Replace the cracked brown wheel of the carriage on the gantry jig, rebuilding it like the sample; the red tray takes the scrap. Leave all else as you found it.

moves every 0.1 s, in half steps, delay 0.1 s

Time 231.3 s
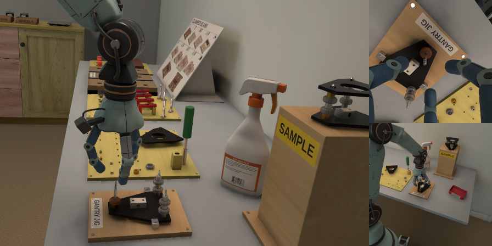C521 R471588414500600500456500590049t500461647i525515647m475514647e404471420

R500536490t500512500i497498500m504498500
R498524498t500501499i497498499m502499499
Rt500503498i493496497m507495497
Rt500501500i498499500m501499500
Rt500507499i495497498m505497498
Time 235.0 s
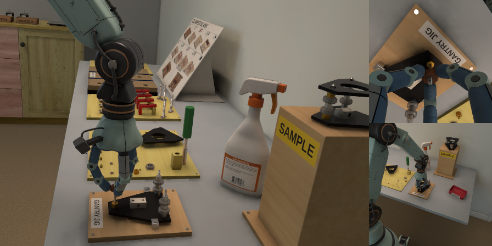C521 R471594412500600500455500589018t500483646i514508647m485508647e408473419

R504466496
R517472477
R532482455
R543496436
R553508426
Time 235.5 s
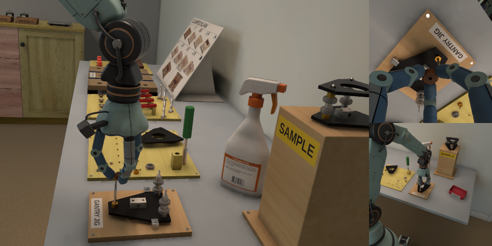C521 R475586407500600500454500589018t500483646i514508647m485508647e406472417

R555514422500498500500
R555514420
R555512420500498498500t500505498i493496496m507497497
R555512420m508496497
R557514420t500506498i492495496m508496496
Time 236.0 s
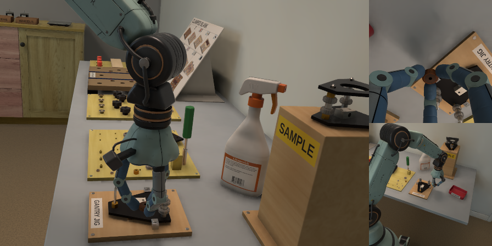C521 R490589386500600501453499588018t500483646i514508647m485508647e419482408

R557514420498498500500t500505499i494496497m507497497
R555514422t500505498i493496496m508496496
R555514422500498498500i492496496
R555512420t500506497
R555514422
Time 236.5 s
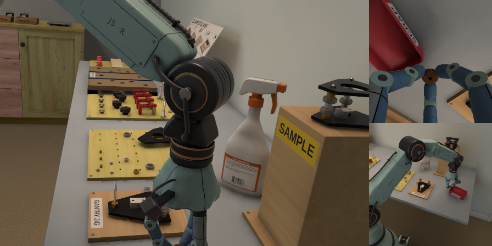C521 R506592364499600500452499588017t500483646i514508646m485508646e432497395

R553516428498498498500t500505498i493496497m507496497
R547518436t500506498
R528524459
R511528482i492496496
R504516496
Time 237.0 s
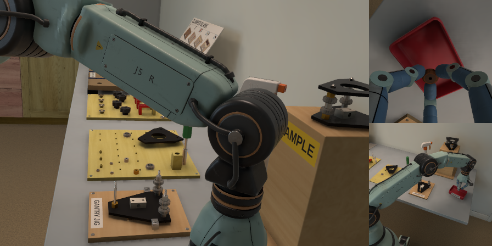C521 R518597346500600500451500587018t500483646i514508647m485508647e441518383

hold
hold
hold
R500502500
R502508502
R504512502500498500500
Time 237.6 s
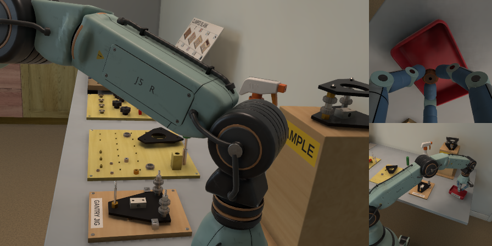C521 R518599346500600500451500587017t500483647i514508646m485508647e441519382

R504512500
R502510500500498500500
R502510500
R500510500
R500510500
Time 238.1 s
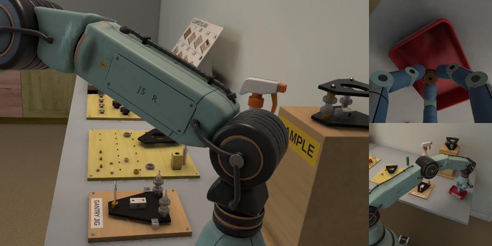C521 R519602346500600500450500586017t500483647i514508646m485508647e442522382

R500512500
R500512500
R500512500
R500510500
R500510500
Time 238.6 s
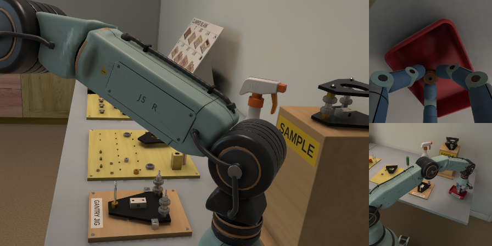C521 R519606346500600500450500586017t500483647i514508646m485508647e443523382

R500512500
R500512500
R500510500
R500506500
R500500500
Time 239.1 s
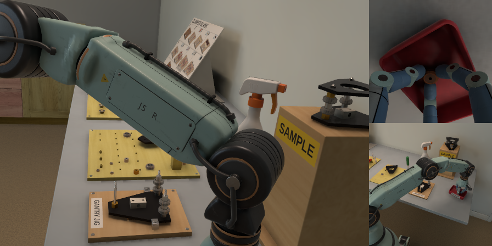C521 R519608346500600500450500586017t500483647i514508646m485508647e443524382

hold
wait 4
R500498500t500505498i494496497
R500496500t500502499i497498499m503499499
R500488500t500499500i501500500m499500500
R500476500t500497500i502502500m497501500
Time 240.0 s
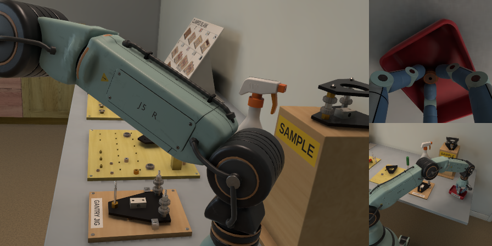C521 R519608346500600500450500586018t500483647i515508647m485508647e443524382

R500460500t500497500i502502500m497501500
R498448508
R489448532i502501500m499501500
R480454559m500501500
R479464565
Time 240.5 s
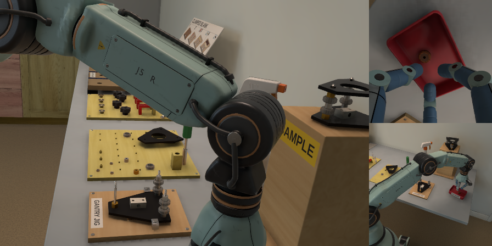C521 R518596351501600500450501586025t500480647i517510647m482510647e441516384

R482474557502500502500
R486484541
R491490526
R497494512
hold
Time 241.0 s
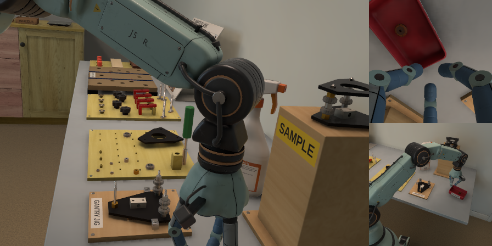C521 R514591363500600500450500586025t500480647i518511647m482510647e437504393

R500500500
hold
Rt500499500
Rt500491503i508504503m493505503
Rt500471506i525514506m475514506
Rt500454504i542524503m458524503
Rt500447497i545526497m455526497
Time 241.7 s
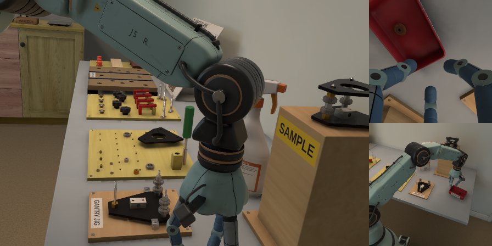C521 R513590363500600501450499586057t500463652i531518651m469518652e436503393

Rt500465494i533519494m467519494
Rt500482495
hold
Rt500498499
hold
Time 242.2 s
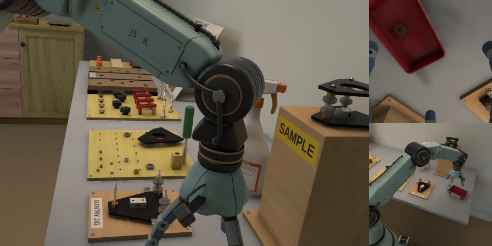C521 R513590363500600501450499586142t500418647i571541647m429541647e436503393

R500500502t500505500i495497500m505497500
R497500514t500513500i490494500m510494500
R491498528498502500500i490494500
R482496553498506500500t500510499i491495499m508495499
R475494575500510500500t500506499i491495499m509495499
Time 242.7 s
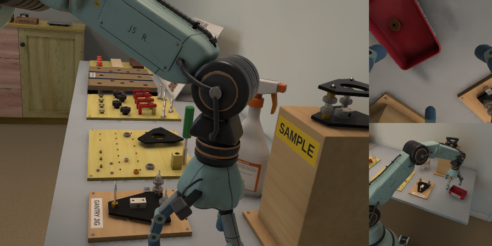C521 R512590367500600500451500587124t500430647i561535647m439535647e436501395

R468492593500512500500t500505500i491495500m509495500
R466492602500512500500t500505500i490494500m510495500
R464492606500512500500t500506500i489494500m511494500
R466494604502512502500t500507500i490494500m510494500
R466492604502512502500t500508500i490494500m510494500
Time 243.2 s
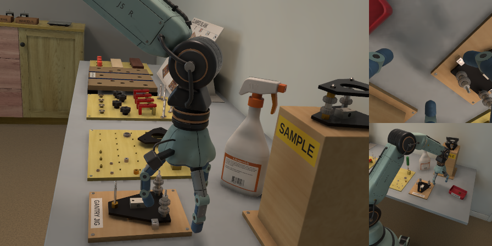C521 R503588394501600499461501592097t500439647i547527647m453527647e427489408

R466492604500510502500t500508500i490494495m510494496
R464494606500510500500t500509500i490494492m510494493
R464494606502512500500t500509500i488493487m510494489
R466496604502512500500t500510499i489494490m511494489
R466500602500512502500t500512493i490494494m510494493
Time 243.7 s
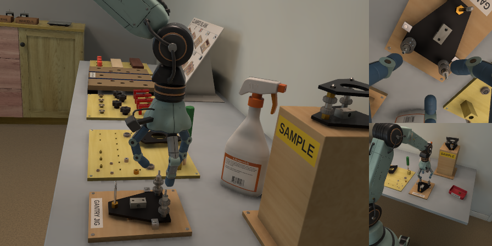C521 R493586422501600500471501596063t500452647i530517637m468518638e419481420

R466502604500512502500t500512490i492495498m509495496
R466506606502512500500t500512488i495497499m502499499
R466512604502512500500t500511491m504498499
R466518604502512502500t500509496
R466522604502512502500t500506499
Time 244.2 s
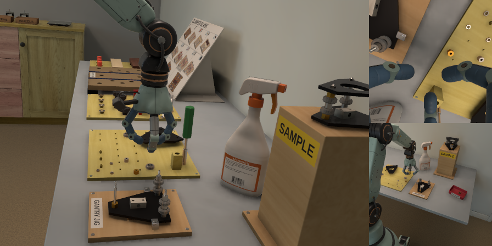C521 R484588451500600499483501598037t500471633i521512633m477513633e414479430

R466522602500512500500t500500502i499499500
R466522602500512500500t500495502i496498498m504498498
R466520604502512500500t500503499i499500500m501500500
R466520604502510500500t500504498
R466522602502510500500m498501501
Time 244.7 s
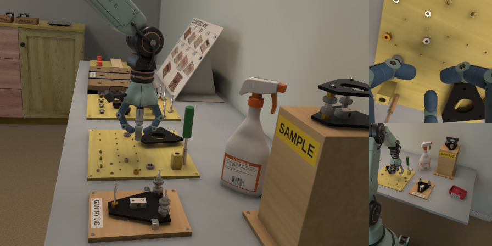C521 R474594479500600499494501600031t500473634i519511632m481511632e413482441

R466522604502512500500
R466522600502512500500i501500500m499500500
R470520591502510500500
R473518579502510500500
R480512559
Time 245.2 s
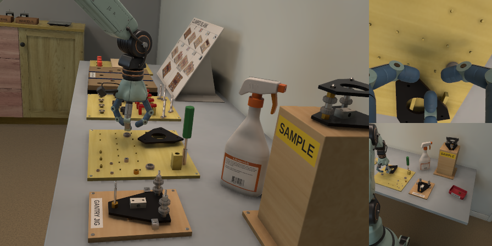C521 R465600506500600500504500600031t500476632i520512632m480512632e414489455

R488508537500504500500
R495504518
hold
hold
hold
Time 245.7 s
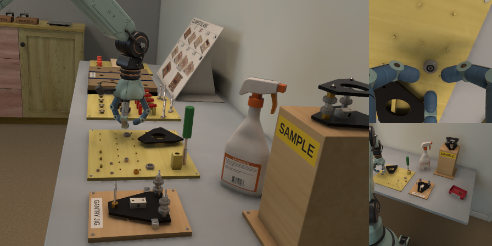C521 R463602513500600500507500600031t500476632i520512632m480512632e414492460

R500508500
R500518500
R500528498
R498530498
R498526500
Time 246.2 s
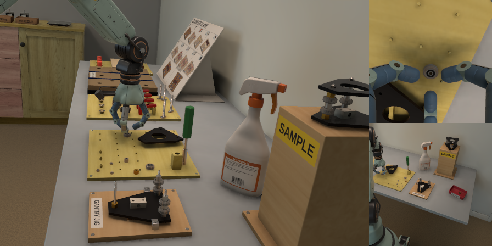C521 R463606513500600500507500600031t500476632i520512632m480512632e414494461

R500520500
R502518500
R500516500
R500510500
hold
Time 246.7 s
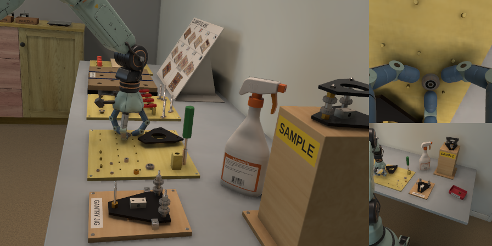C521 R463611513500600500507500600031t500476632i520511632m480512632e416497462

Rt500505500i496498500m504498500
hold
hold
Rt500503501i496498501m504498501
Rt500503501i496498501
Rm504498501
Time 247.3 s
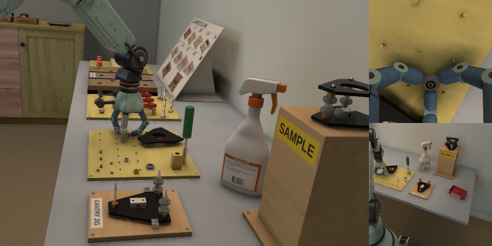C521 R463611513500600500507500600022t500481632i517509632m483510632e416497462

Rt500499499i499499499m501499499
Rt500501498i496498497m504498497
Rt500502497i495498496m504497496
Rt500504498i495498497m505497497
hold
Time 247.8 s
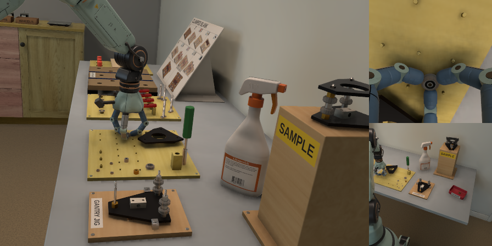C521 R463611513500600500507500600019t500482632i515508632m485509632e416497462

hold
R500492500
R500482498
R501470486502498500500
R503464468500494500500
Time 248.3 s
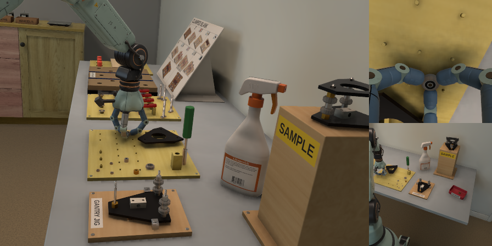C521 R463609513500600500507500600018t500482632i515508631m485508632e416496462

R505468438500488502500
R506478414500484502500
R508482406500484500500
R508482404500484500500
R508482402498482500500
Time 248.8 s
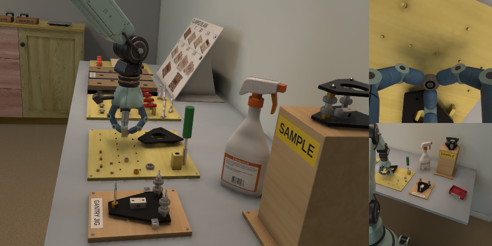C521 R464602495500600501496499600018t500482632i515508631m485508632e413486450

R508484404498482500500
R508482404498482500500
R508482404498482500500
R508482404498484500500
R508482402500484500500
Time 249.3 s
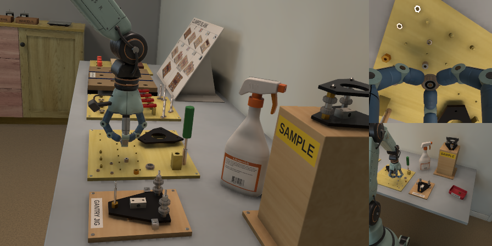C521 R467597468500600501479499598018t500482632i515508631m485508632e409478437

R508484404500482500500
R508484402498482500500i496497498
R508482402498482500500
R510482403498482500500
R508484406498482500500
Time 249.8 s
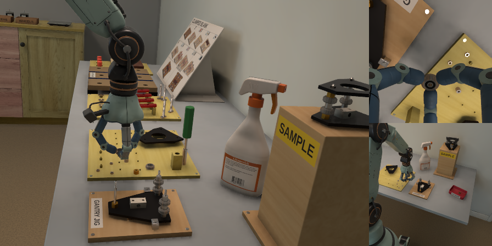C521 R469593441500600501463499593018t500482632i515508632m485508632e405473427

R508484404498482500500
R506484410498484500500
R507488420498486500500
R506502444498490500500
R503516472
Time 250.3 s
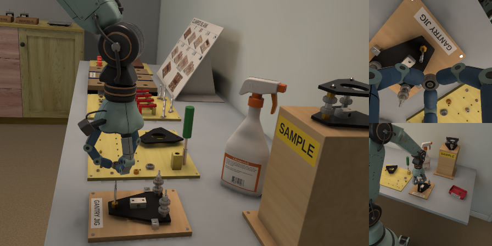C521 R471588416500600500449499586018t500482632i515508632m485508632e404471420

R502514490500498500500
R500506498
hold
hold
hold
R500504500
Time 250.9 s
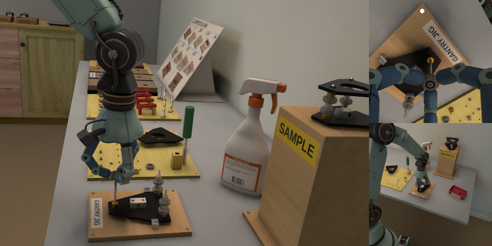C521 R471591412500600500447499585018t500482632i515508632m485508632e406472419

R500510500
R498512502
R498510502
R500508500
R502506500
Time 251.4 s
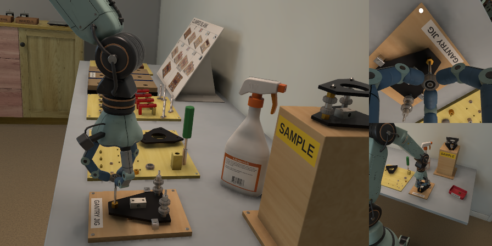C521 R471593412500600500447499585018t500482632i515508632m485508632e407473419

R500504500
hold
hold
R500510498
R500522498
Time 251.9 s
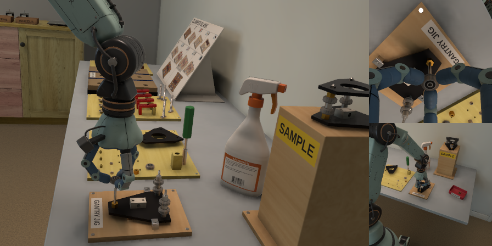C521 R471594412500600500447499585018t500482632i515508632m485508632e408473419

R500530500
R500534500
R500534500
R500532500
R498524500i495498498m504496498
